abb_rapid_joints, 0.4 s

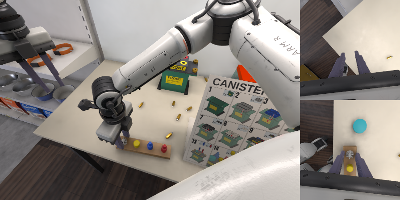R joints 103 12 -117 106 -84 63 42, 375 -18 40, 0 1 -100, 74 -68 0, 38. L joints 94 20 -77 62 87 -105 -117, 575 148 215, 0 0 -100, 36 -93 0, 34. Torso joints 395. Base. Head -23 49. Camera 142 -30 511, 61 -26 -75, -39 -92 0
T_ROB_R: MoveAbsJ [103.0,12.2,-116.9,106.0,-83.7,63.2,42.0], vmax, fine, tool0;
T_ROB_R: g_MoveTo 38.5;
T_ROB_L: MoveAbsJ [94.4,19.8,-76.7,62.1,86.6,-105.1,-116.6], vmax, fine, tool0;
T_ROB_L: g_MoveTo 34.2;
Set_torso [394.9];
Set_base [0.0,0.0,0.0];
Set_head [-22.8,48.6];

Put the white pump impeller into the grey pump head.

T_ROB_R: MoveAbsJ [103.4,12.3,-116.5,106.1,-83.2,63.6,41.8], vmax, fine, tool0;
T_ROB_R: g_MoveTo 19.6;
Set_base [-0.1,-0.1,0.0];
